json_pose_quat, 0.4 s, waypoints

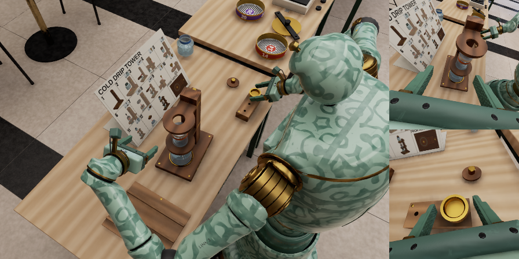R 406 -297 65, 76 25 -60, 31 -95 0, 72. L 458 304 317, 24 -79 -57, -96 -29 0, 80. Base. Camera 16 566 1144, 36 -41 -84, -75 -66 0
{"right": {"position": [0.406, -0.297, 0.065], "rotation": [0.070, -0.885, -0.138, -0.440], "gripper": 0.072}, "left": {"position": [0.458, 0.304, 0.317], "rotation": [0.279, 0.710, -0.528, 0.373], "gripper": 0.080}, "base": [0.000, 0.000, 0.000]}

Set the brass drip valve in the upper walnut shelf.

{"right": {"gripper": 0.037}, "left": {"position": [0.458, 0.305, 0.316]}}
